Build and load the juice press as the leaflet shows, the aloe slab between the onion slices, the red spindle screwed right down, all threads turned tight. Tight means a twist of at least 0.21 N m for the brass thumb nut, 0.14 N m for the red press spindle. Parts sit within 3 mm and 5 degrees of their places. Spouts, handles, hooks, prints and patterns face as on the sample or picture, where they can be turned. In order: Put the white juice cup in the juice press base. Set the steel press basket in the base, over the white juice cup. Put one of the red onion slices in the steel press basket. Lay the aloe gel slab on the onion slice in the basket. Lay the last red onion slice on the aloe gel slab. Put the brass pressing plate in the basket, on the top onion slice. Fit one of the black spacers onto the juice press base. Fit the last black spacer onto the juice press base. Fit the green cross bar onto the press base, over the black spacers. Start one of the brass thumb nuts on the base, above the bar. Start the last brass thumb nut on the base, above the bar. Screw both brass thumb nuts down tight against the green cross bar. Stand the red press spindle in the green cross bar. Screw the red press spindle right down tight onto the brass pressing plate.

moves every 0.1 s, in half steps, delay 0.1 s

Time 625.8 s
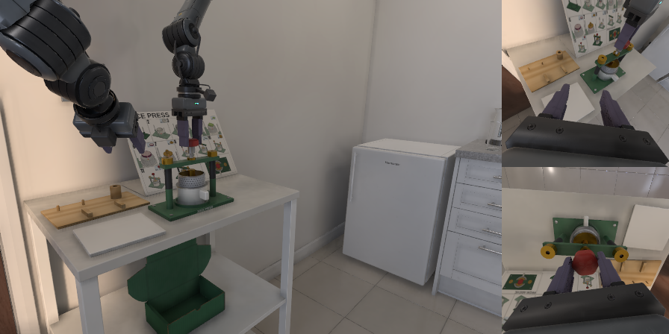C514 R456537470499600500445500416045e464413521 L431530415497561579600500504058e388433337

R500500500500568500500
R500500500500586500500
R500500500500598500500
R500500500500604500500
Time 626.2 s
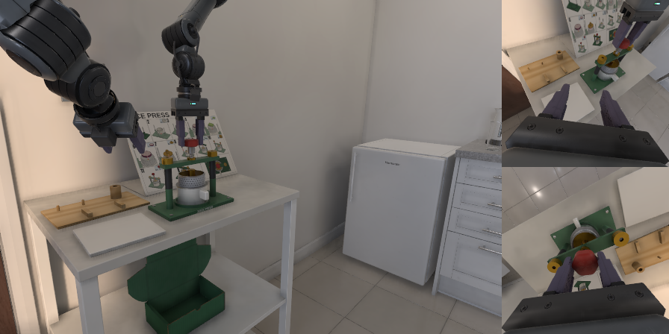C514 R456538470499600500410500457045e468418525 L431530415497561579600500504058e389433337

R500500500500608500500
R500500500500610500500
R500500500498610501500
R500500500498608501500
